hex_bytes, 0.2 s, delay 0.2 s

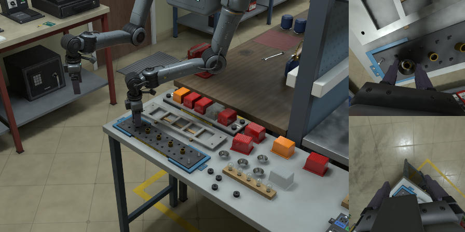R -448 946 1642, 0 100 0, -13 0 99, 94. L -186 1105 1587, 0 100 0, 28 0 -96, 44. Base. Camera 1154, -1 56 83, 100 1 0

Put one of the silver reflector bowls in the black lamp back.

8008008008008008000008048078268008008008D9800800800
